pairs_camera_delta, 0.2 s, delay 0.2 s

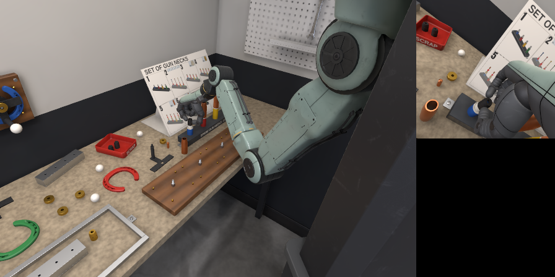R -73 -66 1065, -5 82 57, -77 -39 50, 12, tips 22 34 128, 23 79 130, 8 52 89, -13 48 80. Base. Camera 644, 5 -82 -57

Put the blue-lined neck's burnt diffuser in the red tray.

position x=+0 y=+0 z=+0 grip=-7 thumb thumb_x=+0 thumb_y=+5 thumb_z=+0 index index_x=+0 index_y=-7 index_z=+0 middle middle_x=+0 middle_y=+0 middle_z=+0 ring ring_x=+0 ring_y=+0 ring_z=+0 | base forward=+0 left=+0 turn_left=+0.0
